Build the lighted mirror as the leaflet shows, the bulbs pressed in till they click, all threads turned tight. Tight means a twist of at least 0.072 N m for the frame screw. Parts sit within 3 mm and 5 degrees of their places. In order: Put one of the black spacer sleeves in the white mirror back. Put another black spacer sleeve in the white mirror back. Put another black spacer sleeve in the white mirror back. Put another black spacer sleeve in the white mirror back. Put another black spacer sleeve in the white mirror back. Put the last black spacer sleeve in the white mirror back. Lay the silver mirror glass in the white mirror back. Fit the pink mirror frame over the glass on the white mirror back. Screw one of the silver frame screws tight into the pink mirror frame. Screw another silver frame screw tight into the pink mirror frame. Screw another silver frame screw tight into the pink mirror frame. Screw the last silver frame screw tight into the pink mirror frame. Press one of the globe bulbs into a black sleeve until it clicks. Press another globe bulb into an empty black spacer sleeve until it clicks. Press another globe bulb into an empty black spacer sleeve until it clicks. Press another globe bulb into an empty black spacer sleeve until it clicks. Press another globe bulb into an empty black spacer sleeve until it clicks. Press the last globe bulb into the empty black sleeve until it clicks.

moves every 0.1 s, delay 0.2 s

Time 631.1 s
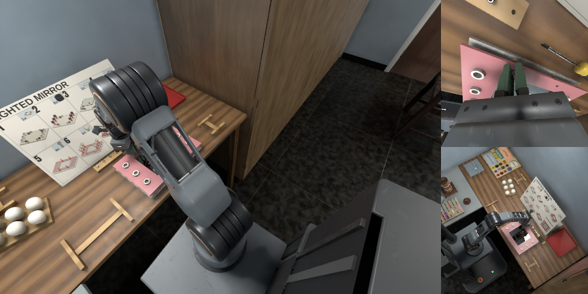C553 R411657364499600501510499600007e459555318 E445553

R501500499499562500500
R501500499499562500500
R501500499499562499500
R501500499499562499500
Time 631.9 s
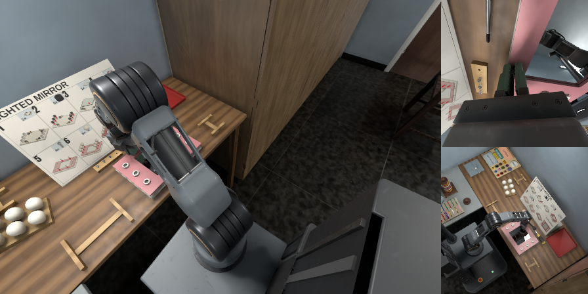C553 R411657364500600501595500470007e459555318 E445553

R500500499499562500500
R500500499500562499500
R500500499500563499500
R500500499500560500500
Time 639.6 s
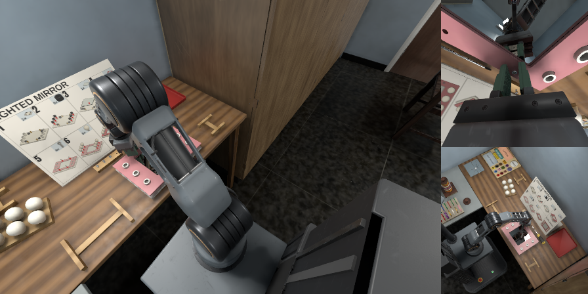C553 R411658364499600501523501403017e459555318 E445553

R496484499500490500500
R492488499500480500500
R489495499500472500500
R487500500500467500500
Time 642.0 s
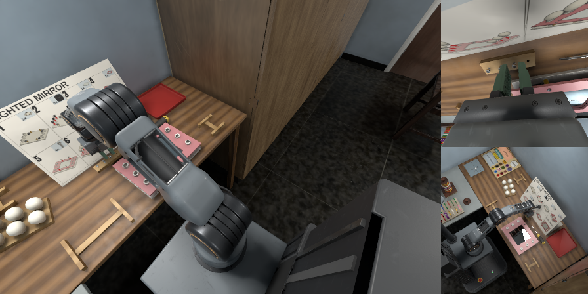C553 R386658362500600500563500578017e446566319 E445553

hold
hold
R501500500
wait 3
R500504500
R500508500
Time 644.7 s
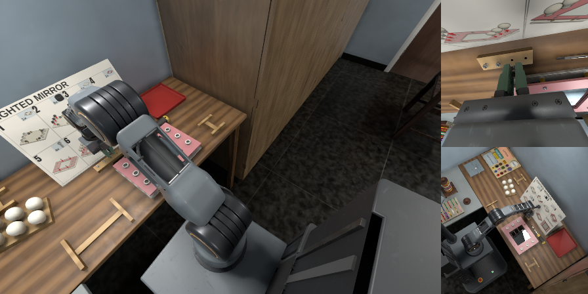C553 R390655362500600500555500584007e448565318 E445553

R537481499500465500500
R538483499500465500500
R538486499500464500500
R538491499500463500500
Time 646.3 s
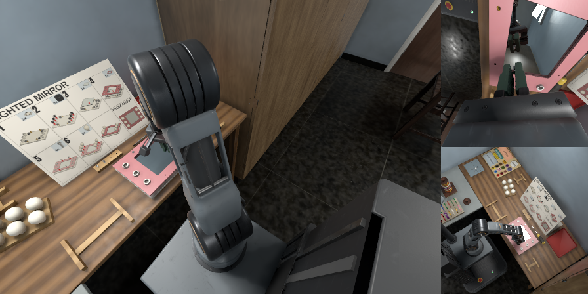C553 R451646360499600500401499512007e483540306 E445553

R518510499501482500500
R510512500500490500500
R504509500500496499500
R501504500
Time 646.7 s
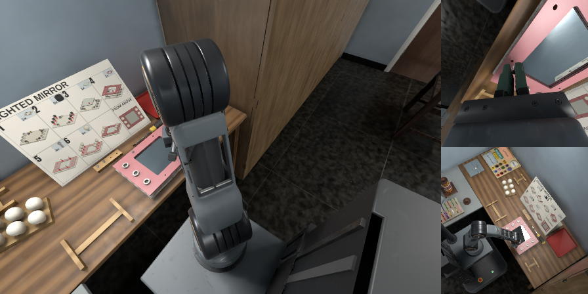C553 R461650360499600500402499479007e486539306 E445553

hold
hold
hold
R500502500
R500504500
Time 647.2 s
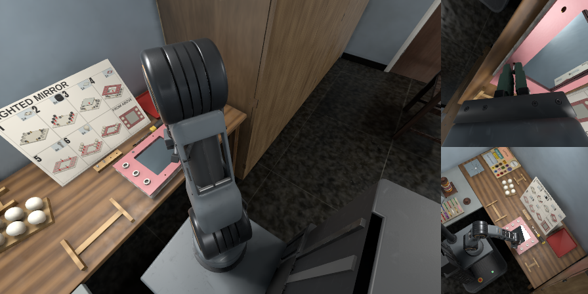C553 R462652360500600500403500477007e486540308 E445553

R501505500
R501504500
R500503500
R500503500
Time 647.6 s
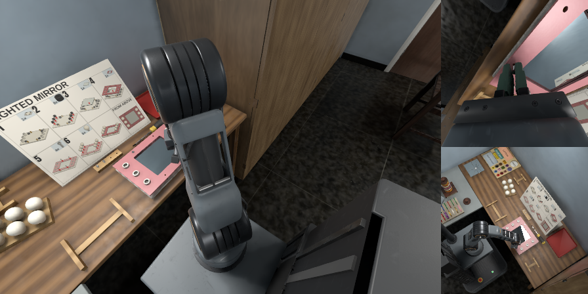C553 R462653360500600500403500477007e485540309 E445553

R500503500
R500503500
R499502500
R499502500
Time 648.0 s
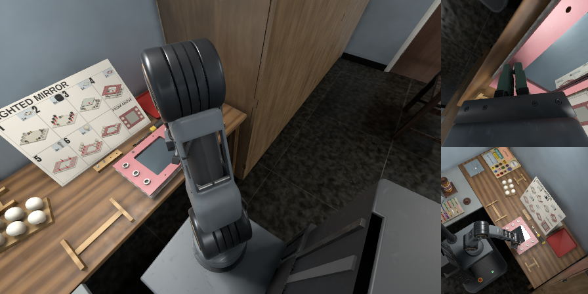C553 R462654360500600500403500477007e485541310 E445553

hold
R500502500
R500503500
R500504500
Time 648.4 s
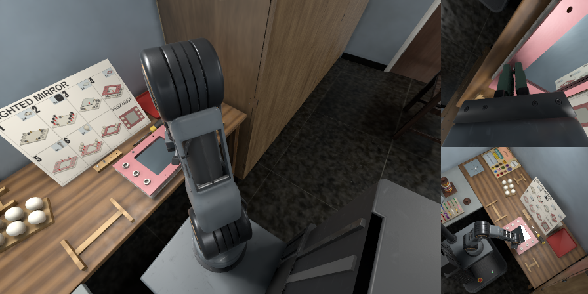C553 R462655360500600500403500477007e485541310 E445553

R500504500
R500504500
hold
R500500500
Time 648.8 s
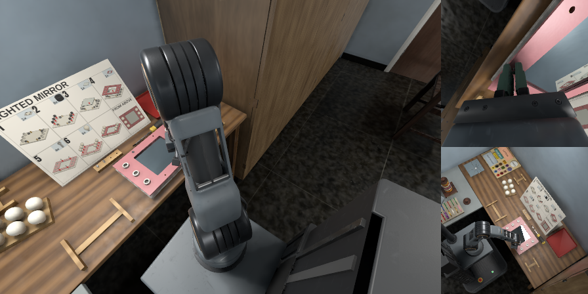C553 R462657360500600500403500477008e484541311 E445553

hold
hold
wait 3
R500500500500517500500
R500500500500536500500
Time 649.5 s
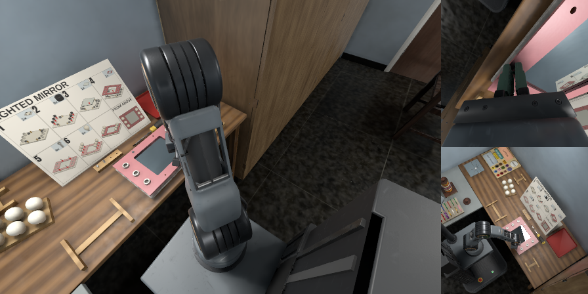C553 R462657360500600500403500477007e484542312 E445553

R500500500500550500500
R500500500499557500500
R500500500499561500500
R500500500500561499500
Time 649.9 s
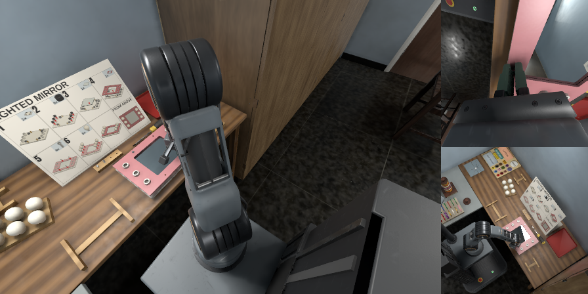C553 R462657360500600500405499530007e484542311 E445553

R500500500500561499500
R500500500499561499500
R500500500499562500500
R500500500499562499500
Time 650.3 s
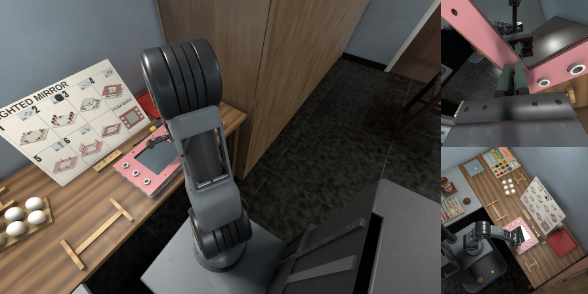C553 R462657360500600500462499593007e484542312 E445553

R500500500500562499500
R500500500500562499500
R500500500500562500500
R500500500500562500500
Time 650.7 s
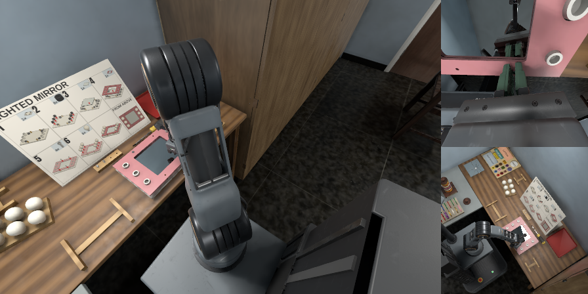C553 R462657360500600500548500588007e484542312 E445553

R500500500500562500500
R500500500500562500500
R500500500499562500500
R500500500499561499500
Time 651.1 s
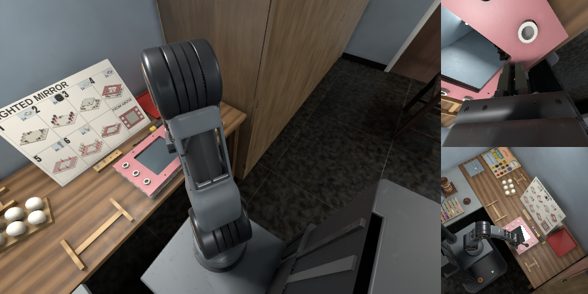C553 R462657360500600500598500518007e484542312 E445553

R500500500500562499500
R500500500500561499500
R500500500500562500500
R500500500500562500500
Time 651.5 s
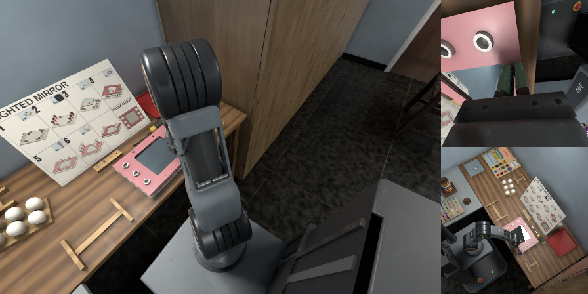C553 R462657360500600500577500436007e484542312 E445553

R500500500500562500500
R500500500500562499500
R500500500499562499500
R500500500499560500500
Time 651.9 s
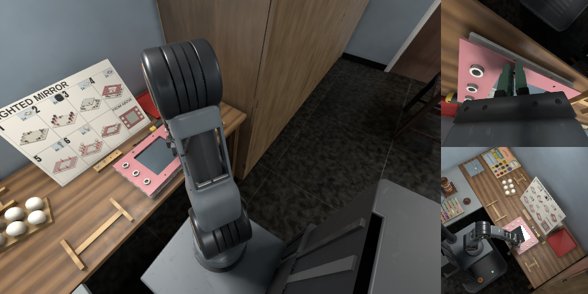C553 R462657360499600500498500400007e484542312 E445553

R500500500500551500500
R500500500500539500510
R500500500500522500507
hold
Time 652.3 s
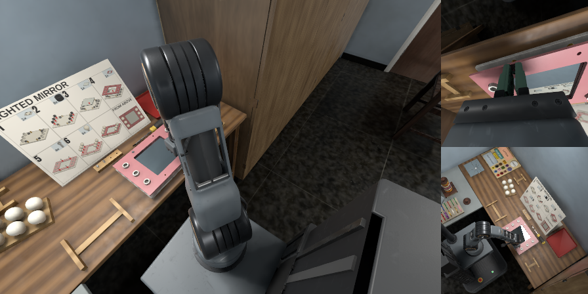C553 R462657360499600500428500430007e484542312 E445553

hold
hold
hold
R500500500500497500500
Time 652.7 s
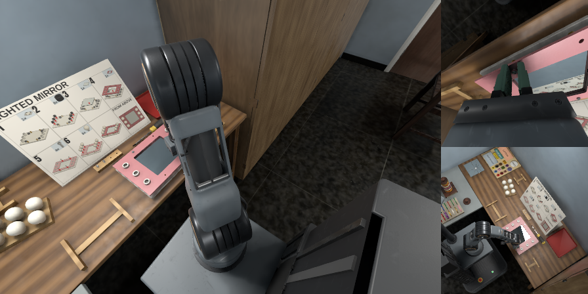C553 R462657360499600500420499440014e484542312 E445553

R500500500500483500500
R500499500500466500500
R500499500500451500500
R500500500500442500500
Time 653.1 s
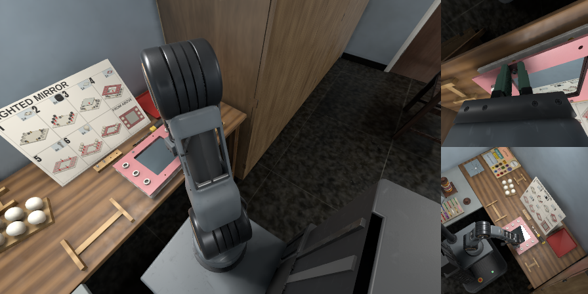C553 R462657360499600500431500428014e484542312 E445553

R500500500500439501500
R500500500500438501500
R500500500501438501500
R500500500501438500500
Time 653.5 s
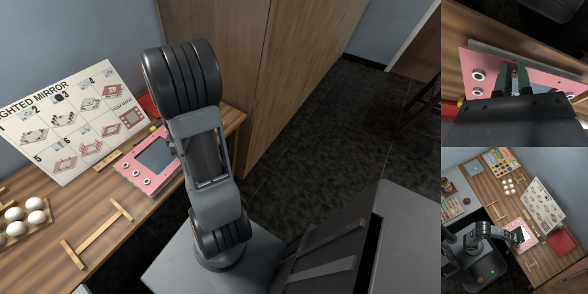C553 R462657360500600500505500400014e484542312 E445553

R500500500500438500500
R500500500500438500500
R500500500500438501500
R500500500500438501500
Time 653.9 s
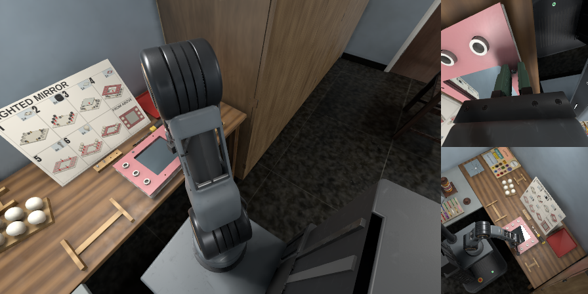C553 R462657360500600500581500441014e484542312 E445553

R500500500500438500500
R500500500500439500500
R500500500500438500500
R500500500500438501500
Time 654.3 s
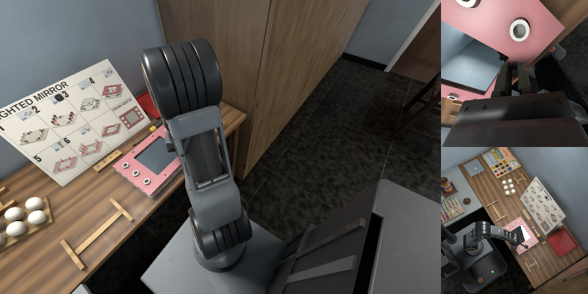C553 R462657360500600500597500526014e484542312 E445553

R500500500500438501500
R500500500501438501500
R500500500501438500500
R500500500500438500500
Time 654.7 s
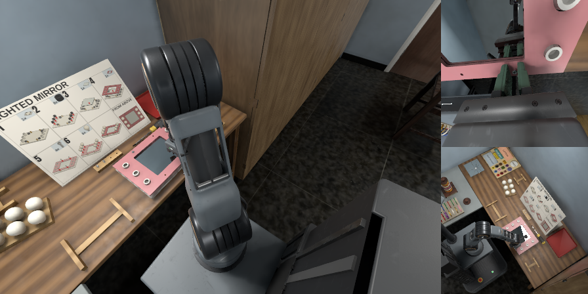C553 R462657360499600500541500591014e484542312 E445553

R500500500500438500500
R500500500500438501500
R500500500500438501500
R500500500500438500500
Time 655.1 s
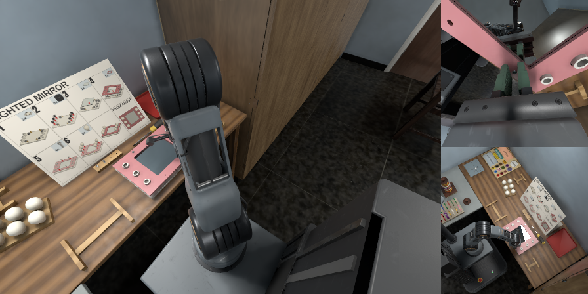C553 R462657360500600500455500589014e484542312 E445553

R500500500501438500500
R500500500501440501485
R500500500500449501500
R500500500500462500500
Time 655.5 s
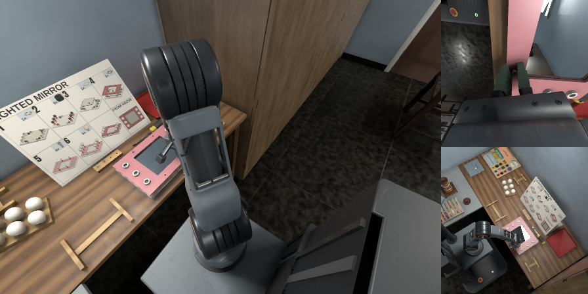C553 R462657360500600500402500521014e484542312 E445553

R500500500500479500500
R500500500500492500500
hold
hold
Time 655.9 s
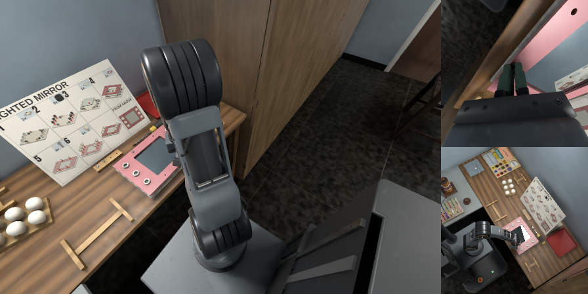C553 R462657360500600500403500475007e484542312 E445553

R500500500
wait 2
R500500500500517500500
R500500500500536500500
R500500500500550500500
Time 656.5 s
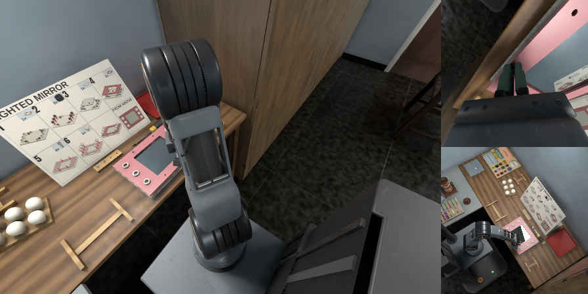C553 R462657360500600500403500476007e484542312 E445553

R500500500500557500500
R500500500499561500500
R500500500499562499500
R500500500499562499500
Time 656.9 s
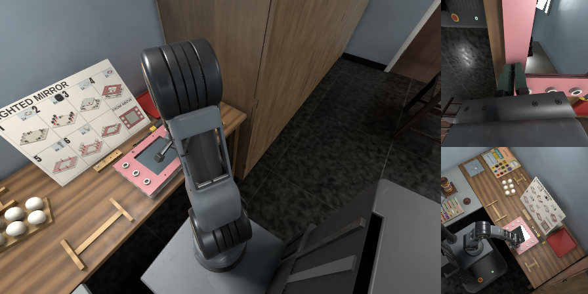C553 R462657360499600500412499548007e484542312 E445553

R500500500500562499500
R500500500500562500500
R500500500500562500500
R500500500499562499500
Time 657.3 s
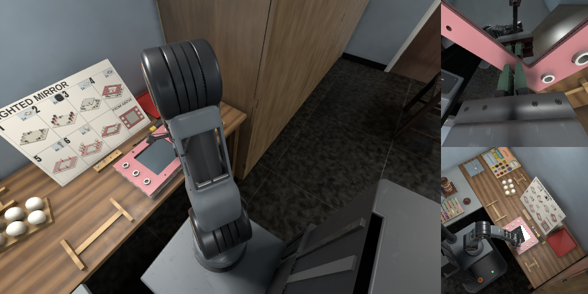C553 R462657360500600500482500598007e484542312 E445553

R500500500499562499500
R500500500500562500500
R500500500500562500500
R500500500499562500500
